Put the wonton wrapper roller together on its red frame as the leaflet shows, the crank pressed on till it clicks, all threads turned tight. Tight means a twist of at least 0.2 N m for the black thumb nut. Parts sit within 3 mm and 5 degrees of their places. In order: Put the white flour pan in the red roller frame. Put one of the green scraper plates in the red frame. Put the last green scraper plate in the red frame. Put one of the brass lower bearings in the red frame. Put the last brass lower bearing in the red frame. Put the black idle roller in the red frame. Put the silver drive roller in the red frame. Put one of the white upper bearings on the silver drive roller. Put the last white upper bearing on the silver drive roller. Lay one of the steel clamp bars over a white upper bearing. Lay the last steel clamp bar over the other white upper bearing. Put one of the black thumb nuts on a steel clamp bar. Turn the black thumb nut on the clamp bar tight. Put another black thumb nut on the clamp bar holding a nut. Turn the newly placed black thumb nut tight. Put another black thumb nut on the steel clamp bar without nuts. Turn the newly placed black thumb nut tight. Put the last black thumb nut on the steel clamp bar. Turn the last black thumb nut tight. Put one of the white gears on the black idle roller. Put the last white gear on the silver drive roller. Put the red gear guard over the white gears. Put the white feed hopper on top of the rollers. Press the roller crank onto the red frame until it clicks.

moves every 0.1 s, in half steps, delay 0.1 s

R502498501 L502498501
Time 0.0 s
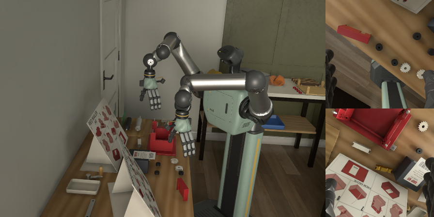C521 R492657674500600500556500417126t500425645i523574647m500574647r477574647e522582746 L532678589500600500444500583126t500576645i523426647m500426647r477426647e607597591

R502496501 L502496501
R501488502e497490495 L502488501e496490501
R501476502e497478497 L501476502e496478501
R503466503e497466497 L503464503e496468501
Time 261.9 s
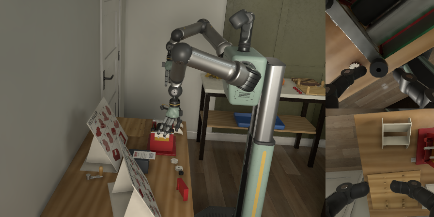C521 R522654768500600500497500400027t500477629i523602629m500521630r477602629e575567817 L528695671501600500567499574039t500529645i523400632m500473647r477397629e529576613

L502498499
Li500497498
L500492500
L497478503i500496496
L496468505i500498498
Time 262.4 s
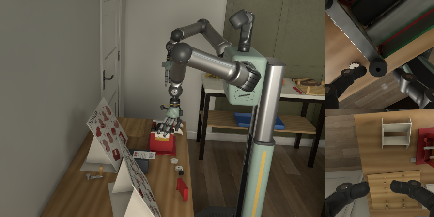C521 R522654768500600500497500400027t500477629i523602629m500521630r477602629e575567817 L527694671501600500567499575039t500529645i523399631m500473647r477397629e530575613

L499466502
L501474498
L502486499
hold
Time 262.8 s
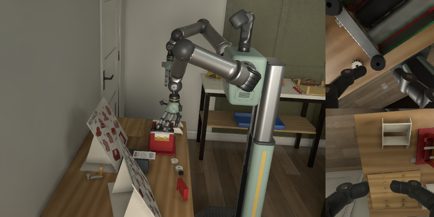C521 R522654768500600500497500400027t500477629i523602629m500521630r477602629e575567817 L527688672501600500567499575039t500529645i523398629m500473647r477397629e532571612

hold
L493496502499500502500
L486492504
L489494503501500502500
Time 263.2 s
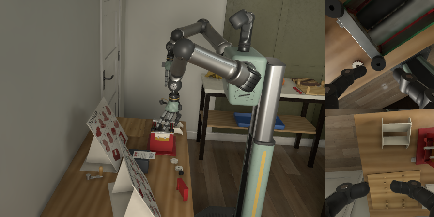C521 R522654768500600500497500400027t500477629i523602629m500521630r477602629e575567817 L525687673500600500567500575039t500529645i523398629m500473647r477397629e532571613

hold
hold
L503498497
Lt500498500m500502500
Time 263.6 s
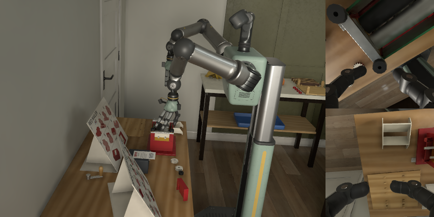C521 R522654768500600500497500400027t500477629i523602629m500521630r477602629e575567817 L524687673500600500567500575039t500529645i523398629m500473647r477397629e532571613

L502502499t500497500m500505499
L503508497t500488497i500504503m500518495r500502502
L503512497t500498499i500499500m500503499r500500499
L503510497t500501500i500499499m500497501
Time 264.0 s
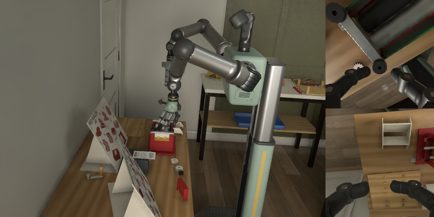C521 R522654768500600500497500400027t500477629i523602629m500521630r477602629e575567817 L524689673500600500567500575023t500523644i523399630m500482645r477399631e531572613

L505510497
L505510497r500498498
L503510497r500498498
L503510497
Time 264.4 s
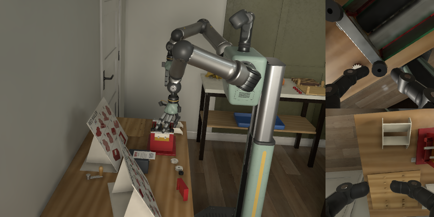C521 R522654768500600500497500400027t500477629i523602629m500521630r477602629e575567817 L525691673500600500567500575032t500526644i523398629m500476646r477402633e530574613

L503510497m500499500
L503510497r500498498
L505510497
L505508497
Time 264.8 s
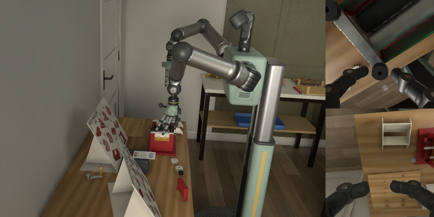C521 R522654768500600500497500400027t500477629i523602629m500521630r477602629e575567817 L525693672500600500567500575033t500526644i523398629m500476646r477403634e530575614

L502502499r500497498
hold
L502498499500500500500r500496497
Lr500495496
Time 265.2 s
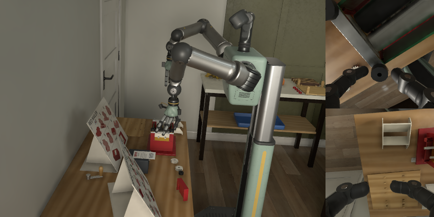C521 R522654768500600500497500400027t500477629i523602629m500521630r477602629e575567817 L525694672500600500567500575033t500526644i523398629m500475646r477401632e529576614

L501498498500502500500t500497500m500504500
L501498498500508500500t500494500m500507500
L503500497500512500500t500491500m500510500
L503500497500512500500t500495501m500504500
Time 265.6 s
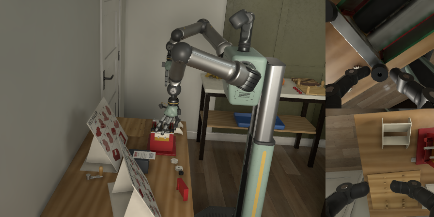C521 R522654768500600500497500400027t500477629i523602629m500521630r477602629e575567817 L525694672500600500571500570022t500521645i523398629m500481647r477397629e529576614

L502500499500516500500t500490497i500502502m500518493r500502502
L503500497500526500500t500477488i500505504m500537478r500505504
L503500497500534500500t500465479i500506505m500550462r500506505e502490509
L503500497500536500500i500506505m500549463r500506505
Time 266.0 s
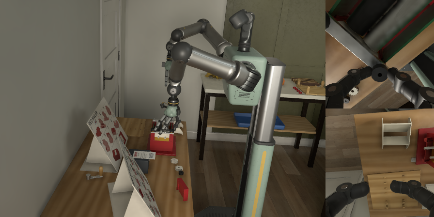C521 R522654768500600500497500400027t500477629i523602629m500521630r477602629e575567817 L525694673500600500584500554018t500519644i523402633m500483645r477402633e530574615

L506500495500526500500t500465479i500506505m500549463r500506505
Lt500466480i500507505m500549464r500506505
L505498491i500507504r500507505
Li500507504
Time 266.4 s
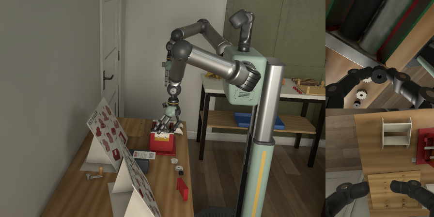C521 R522654768500600500497500400027t500477629i523602629m500521630r477602629e575567817 L525694673500600500588500548017t500518644i523411639m500483645r477409639e530574616

L503498497500500500500i500507504
Li500507504r500502501
L503498497i500507504r500503501
Li500507503r500503502
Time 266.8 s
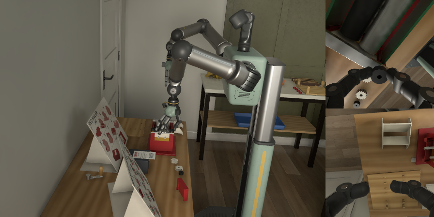C521 R522654768500600500497500400027t500477629i523602629m500521630r477602629e575567817 L525694673499600500588500548017t500518644i523417643m500483645r477413641e530574616

Lr500504502
L502498499500500500500r500505502
Lr500502501
Lr500503501
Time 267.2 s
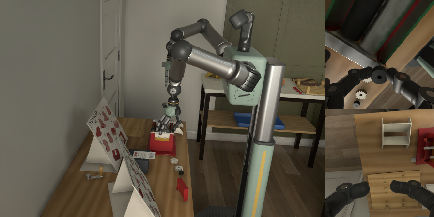C521 R522654768500600500497500400027t500477629i523602629m500521630r477602629e575567817 L525694673499600500587501549017t500518644i523423645m500484645r477418643e530574616

Lr500504502
L503498497500500500500t500477489m500536480r500503501
L504498493500496500500t500494498m500510497r500499499
L507498490501492498500t500501500m500500501r500497499
L505500491501488498500m500500499r500497499
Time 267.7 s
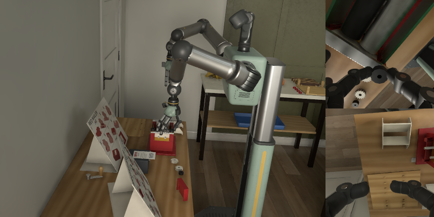C521 R522654768500600500497500400027t500477629i523602629m500521630r477602629e575567817 L525694673500600500586500552021t500520644i523423645m500482646r477419643e530574616

L504500493500488500500t500500499m500500499
Lt500500499
L506496495t500503500i500498499m500497500r500499499
L504484495t500504500m500496500
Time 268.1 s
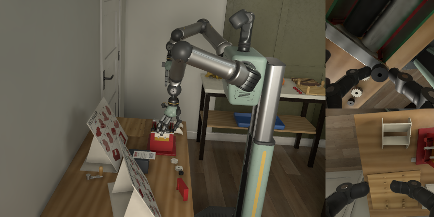C521 R522654768500600500497500400027t500477629i523602629m500521630r477602629e575567817 L525694672500600500583500556025t500522644i523422645m500480646r477417643e530574615

L502472499
L501464498t500502500i500493497r500494497
L501468498i500485492m500498500r500489493
L502480499t500501501i500486492r500486491
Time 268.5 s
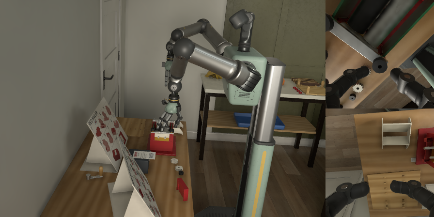C521 R522654768500600500497500400027t500477629i523602629m500521630r477602629e575567817 L525687672499600500583500556031t500525644i523411639m500476646r477409638e532570613

L502494499i500487491m500499501r500488491
Lt500501501i500490492r500492493
Lt500501500i500492494r500496496
Li500495496r500498498
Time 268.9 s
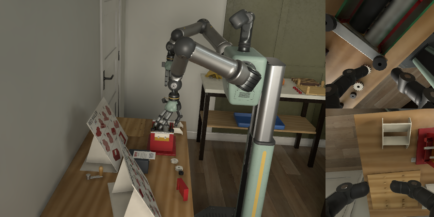C521 R522654768500600500497500400027t500477629i523602629m500521630r477602629e575567817 L525687672500600500583500556033t500526645i523400631m500475647r477402633e532569613

Li500497498r500495496
Rt500497504m500503504
Rt500485513m500516513 Lr500497497
Rt500465517m500536517 Lr500497497
Rt500454512m500545511 Lr500497497
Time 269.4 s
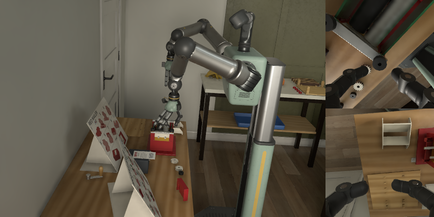C521 R522654768500600500497500400057t500463641i523602629m500538644r477602629e575567817 L525687672500600500583500556034t500527645i523397629m500475647r477401633e532569613

Rt500462504m500532504 Lr500497498
Rt500476498m500519498
Rt500490498 Lr500497497
Rm500504499
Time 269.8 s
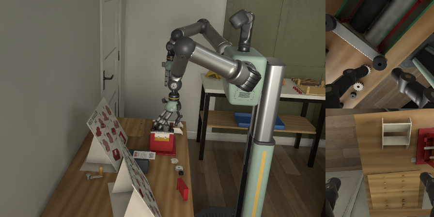C521 R522654768500600500497500400126t500425645i523602629m500572647r477602629e575567817 L525687672500600500583500556034t500527645i523397629m500475647r477399630e532569613

Rt500500499m500499500
Rt500504500m500495500 L499488481500488500500
Rt500507500m500491500 L496474459500470500500
Rt500509500m500490500 L492462437500454500500
